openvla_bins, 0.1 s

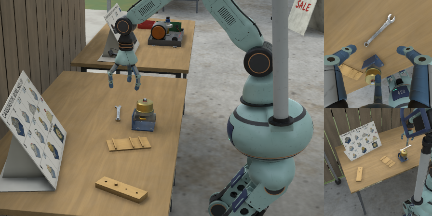R -151 -103 2056, -3 92 38, 94 -11 33, 103, tips 0 -63 147, 49 28 147, -51 30 147. Base. Camera 852, 4 -92 -38

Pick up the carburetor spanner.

122 138 140 128 141 134 152 128 130 128 126 127 128 130 127 128 128 128 128
